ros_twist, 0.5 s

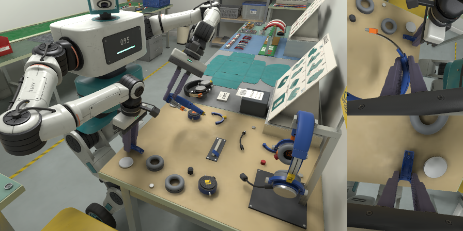R 271 -173 25, -17 1 -98, 4 -100 -1, 27. L 355 -31 177, -23 -54 -81, -82 -35 46, 15. Base. Camera 746 -636 592, -43 71 -56, 86 52 -1

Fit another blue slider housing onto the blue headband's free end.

right_twist: {linear: {x: 0.169, y: 0.057, z: 0.138}, angular: {x: 0.64, y: -0.07, z: -0.27}}
right_gripper: {position: 0.000}
left_twist: {linear: {x: 0.000, y: 0.000, z: 0.000}, angular: {x: 0.00, y: 0.00, z: 0.00}}
left_gripper: {position: 0.000}
cmd_vel: {linear: {x: 0.000, y: 0.000}, angular: {z: 0.000}}
